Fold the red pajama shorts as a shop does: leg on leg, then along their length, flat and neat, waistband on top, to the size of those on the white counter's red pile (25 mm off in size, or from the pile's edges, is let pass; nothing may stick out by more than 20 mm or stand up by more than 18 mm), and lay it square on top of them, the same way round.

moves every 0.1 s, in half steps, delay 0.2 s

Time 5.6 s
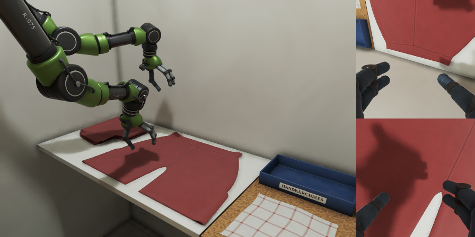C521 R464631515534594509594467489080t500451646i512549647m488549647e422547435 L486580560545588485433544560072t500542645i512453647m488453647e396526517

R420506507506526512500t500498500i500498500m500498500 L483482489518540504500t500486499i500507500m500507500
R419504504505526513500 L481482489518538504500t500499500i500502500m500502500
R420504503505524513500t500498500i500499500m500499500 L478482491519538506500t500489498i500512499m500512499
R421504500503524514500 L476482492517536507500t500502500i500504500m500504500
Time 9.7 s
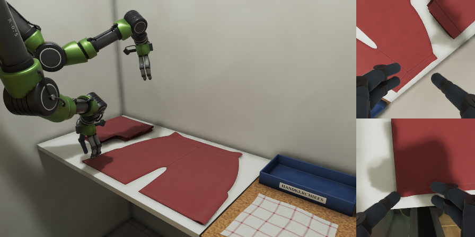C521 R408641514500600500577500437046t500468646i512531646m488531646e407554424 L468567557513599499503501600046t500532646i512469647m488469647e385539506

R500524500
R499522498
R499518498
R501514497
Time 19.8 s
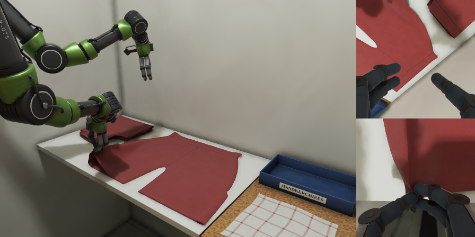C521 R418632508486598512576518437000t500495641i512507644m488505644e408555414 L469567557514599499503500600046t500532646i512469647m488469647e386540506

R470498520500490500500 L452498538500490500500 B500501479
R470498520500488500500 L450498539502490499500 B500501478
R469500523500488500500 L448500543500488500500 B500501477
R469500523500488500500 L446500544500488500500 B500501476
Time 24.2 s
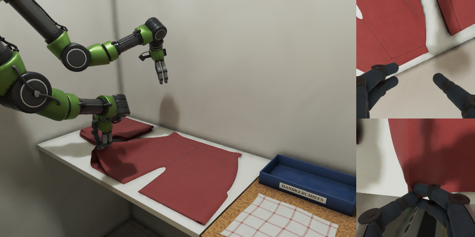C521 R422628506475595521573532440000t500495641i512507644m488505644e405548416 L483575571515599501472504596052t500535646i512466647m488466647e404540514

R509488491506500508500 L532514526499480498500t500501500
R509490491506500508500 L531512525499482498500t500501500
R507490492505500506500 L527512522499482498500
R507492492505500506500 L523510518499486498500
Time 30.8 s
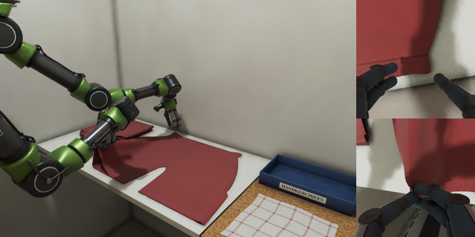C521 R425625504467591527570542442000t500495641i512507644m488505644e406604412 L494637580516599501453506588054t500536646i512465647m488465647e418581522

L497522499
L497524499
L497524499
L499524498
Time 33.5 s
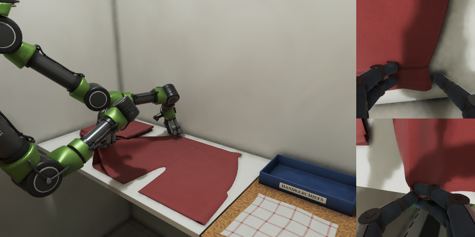C521 R425625504467591527570542442000t500495641i512507644m488505644e406604412 L494648581519598500452509587054t500536646i512465647m488465647e417582523

L501508488495500498500t500471490i500522494m500522494
L501504488496500497500t500477493i500519495m500519495
Lt500490498i500511498m500510498
L500498491t500500502i500503500m500502500
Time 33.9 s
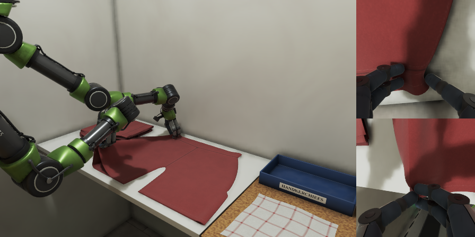C521 R425625504467591527570542442000t500495641i512507644m488505644e406604412 L495649580520598499452511587022t500518641i512478644m488479644e417582523

L501498493499500498500t500510505i500494503m500494503
L501498493t500516506i500489504m500488504
L501498493499500498500t500517506i500487504m500487504
L500498491499500498500t500511504m500492502
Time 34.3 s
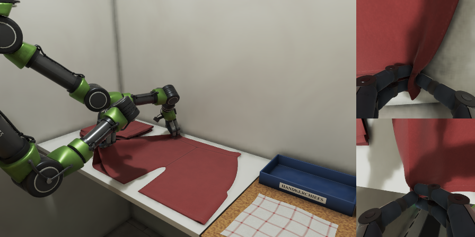C521 R425625504467591527570542442000t500495641i512507644m488505644e406604412 L495649579521598498452512587004t500509639i512487642m488488642e417582522

L500502491t500510503i500493502
L501504493t500507502i500498501m500501500
L499504494497500499500t500507502i500502500
L499506494t500500501i500504499
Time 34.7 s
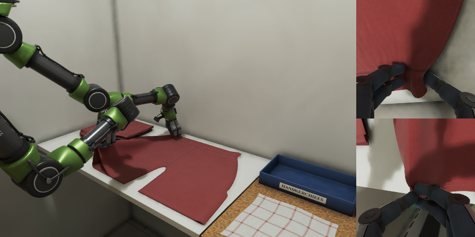C521 R425625504467591527570542442000t500495641i512507644m488505644e406604412 L496648578522598497453513587028t500521644i512475647m488476646e416583522

Lt500494499i500507498m500505499
Lt500489497i500509497m500508498
Lt500491497i500506498m500506498
Lt500497500i500503500m500503500
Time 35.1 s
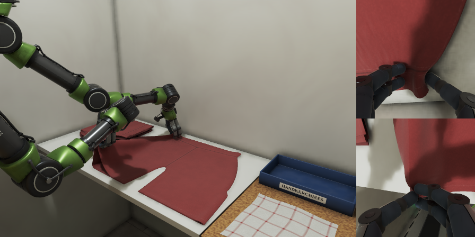C521 R425625504467591527570542442000t500495641i512507644m488505644e406604412 L496648577522597497452514587027t500522645i512478646m488478646e416582522

Lt500501502i500500501m500500501
Lt500503502i500499501m500498501
Lt500502502i500499501m500499501
hold
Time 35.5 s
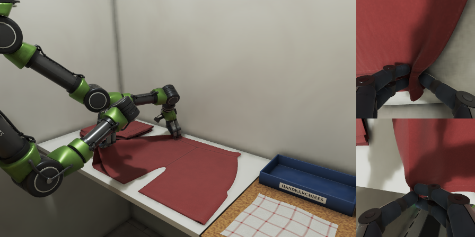C521 R425625504467591527570542442000t500495641i512507644m488505644e406604412 L496649577522597496453514587014t500514643i512483645m488483645e416583522

Lt500502501
L500502496t500504501i500499500m500499500
Lt500505502i500499501
Lt500506502
L499502494t500503502
L501502493t500496499i500505499m500506499
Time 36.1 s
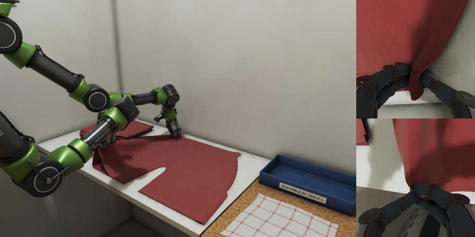C521 R425625504467591527570542442000t500495641i512507644m488505644e406604412 L496648577522597496453514587016t500515644i512482646m488481646e417582522

Lt500487495i500512496m500513496
L501502493t500476488i500520492m500521492
Lt500475485i500522490m500522490
L499498494t500480488i500517492m500517492
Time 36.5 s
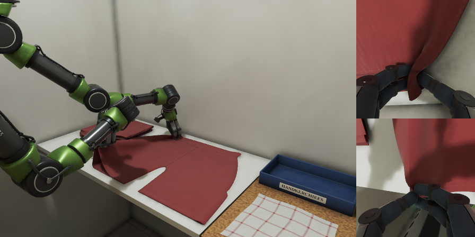C521 R425625504467591527570542442000t500495641i512507644m488505644e406604412 L496649576522597496453514587002t500508642i512488644m488489644e417583522

L500498496t500484492i500514494m500515494
L500498496t500490496i500509497m500510497
L502498495t500495499i500505499m500506499
hold
L501500493t500490496i500509497m500510496
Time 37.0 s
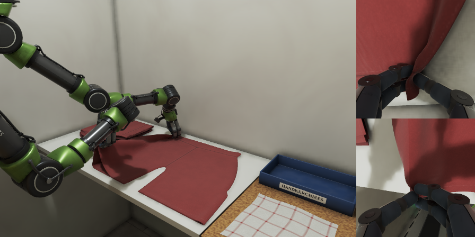C521 R425625504467591527570542442000t500495641i512507644m488505644e406604412 L497649576522597496453514587000t500505640i512491643m488491644e417583521

Lt500487493i500512495m500513494
Lt500484491i500515494m500515493
Lt500481489i500517492m500518491
Lt500478487i500519491m500520490
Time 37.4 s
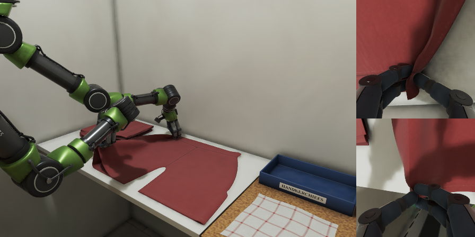C521 R425625504467591527570542442000t500495641i512507644m488505644e406604412 L497649575522597496453514587000t500505641i512491644m488491645e417583521

Lt500478486i500519490
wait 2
R502494495 L499496498
R504490494502500499500 L498490496
R507484492503500501500 L500486496503500501500
R508482489 L500480496t500480488i500518492m500519491
R510478488 L501478497t500485492i500513494m500514493
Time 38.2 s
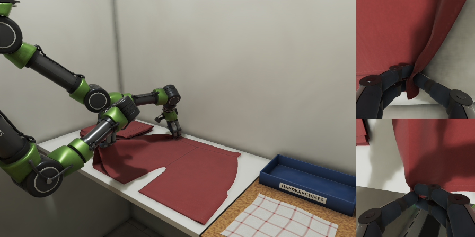C521 R426624504467591527570542442000t500495641i512507644m488505644e406604412 L497648575522597496453514587000t500505641i512492644m488491645e417583521

R511476486501500502500 L501474497501500502500t500490496i500509497m500510496
R511474486504500503500 L503474496502500504500t500493497i500507497m500507497
R512474485 L504472494t500493497
R514474484504500503500 L504472494504500503500m500508497
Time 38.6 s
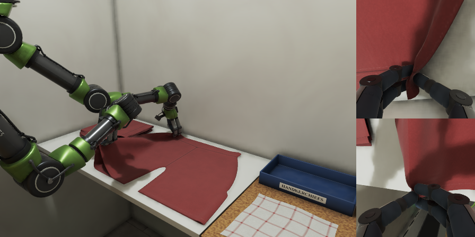C521 R428621502466590528569544443000t500495641i512507644m488505644e407604412 L498645575522598497452513587000t500505642i512491645m488491645e417583521

R516472483502500504500 L505470493
R516472483502500504500 L505468493504500503500
R516470483504498503500 L507466492
R518472482504498503500 L508466489502500504500t500492497
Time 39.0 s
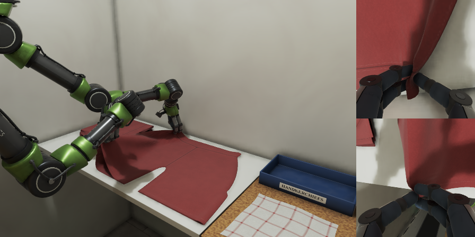C521 R430617500465589529568546443000t500495641i512507644m488505644e408604411 L499641574520598499452511587000t500505642i512491645m488491645e418582520

R519472479504500503500 L511466490505500504500i500508497
R520474478502500504500 L511466487505500504500
R519474477502500504500 L513468486505500504500m500509496
R522474477502500504500 L514468484505500504500
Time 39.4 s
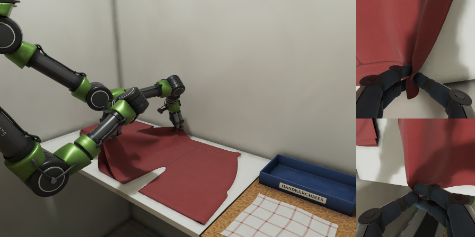C521 R433612497463588531568548445000t500495641i512507644m488505644e411603411 L500636573518598500452508587000t500505642i512491645m488490646e420580520

R520476478504500503500 L517468485505500506500t500492496
R522476477504500503500 L517468485505500506500
R522478477504500503500 L517468485505500506500
R520478478502500504500 L519470484505500504500
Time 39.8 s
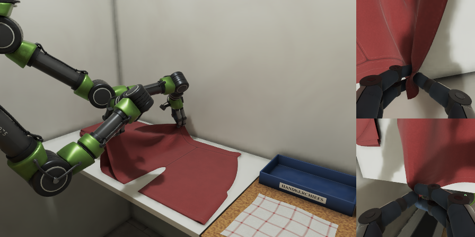C521 R437608494462587532567550445000t500495641i512507644m488505644e413603411 L503631571515599503452505588000t500505642i512491645m488490646e423577519

R520480478502500504500 L519470484505500504500
R519482479 L517472485503500505500
R519484479504500503500 L515474486505500504500
R517484480 L514476484505500504500
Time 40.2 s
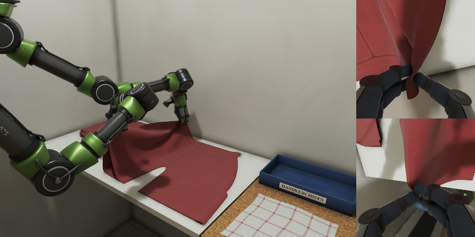C521 R441605491460585533566552446000t500495641i512507644m488505644e415602410 L506626569512599505452501588000t500505642i512491645m488490646e427573518

R515486481 L512478485
R512486485501500502500 L511480487502500504500
R511490487501500502500 L509482491502500504500
R507492492 L507486492
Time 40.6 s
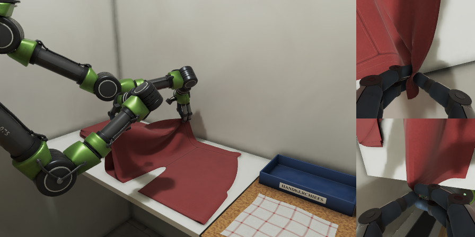C521 R444602488459585534565553447000t500495641i512507644m488505644e417601410 L509623567510599507452498588000t500505642i512491645m488490646e430569517

hold
hold
hold
R496498497
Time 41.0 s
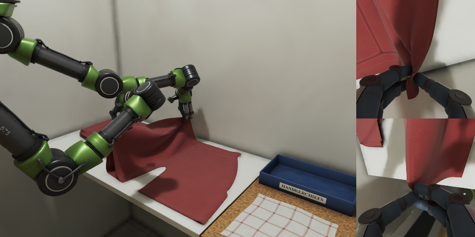C521 R445601487458584534565554447000t500495641i512507644m488505644e418601410 L510621566508599508452497588000t500505642i512491645m488490646e432566516

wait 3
L496498500
hold
hold
L496496497
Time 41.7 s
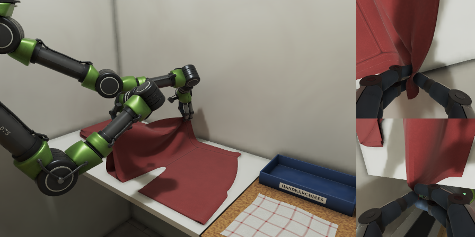C521 R445601487458584534565554447000t500495641i512507644m488505644e418601410 L510621566508599508452497588000t500505642i512491645m488490646e432566516

hold
hold
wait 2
B502495502
B507487506
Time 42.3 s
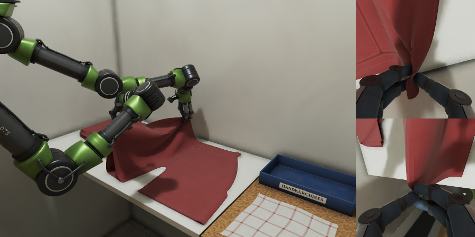C521 R445601487458584534565554447000t500495641i512507644m488505644e418601410 L510621566508599508452497588000t500505642i512491645m488490646e432567516

B512477510
B517469514
B521460517
B525453521
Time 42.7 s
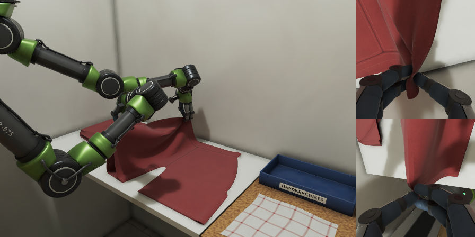C521 R448601484458584533566554448000t500495641i512507644m488505644e422601407 L511621564508599508450497587000t500505642i512491645m488490646e435566514

B528447524
B531443526
B532440527
B533439528
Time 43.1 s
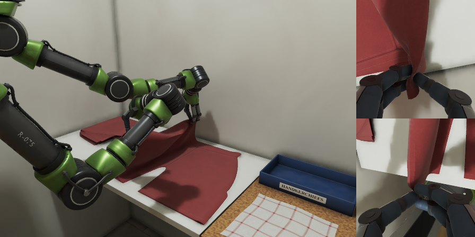C521 R461601473456584531569554452000t500495641i512507644m488505644e438601395 L519621557507599509445497583000t500505642i512491645m488490646e444566503

B534438528
B533439527
B531442526
B529447524
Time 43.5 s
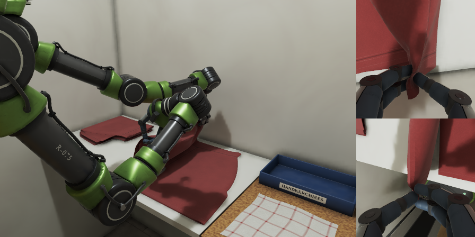C521 R477601460453584527573554458000t500495641i512507644m488505644e460601381 L528621549507599509438497579000t500505642i512491645m488490646e458567489

B526452522
B522458519
B518466515
B513475511
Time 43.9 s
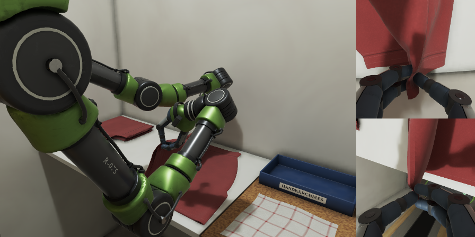C521 R490601451452584524575554463000t500495641i512507644m488505644e481601371 L536621543506599510433497575000t500505642i512491645m488490646e471567478

B508484507
hold
hold
hold
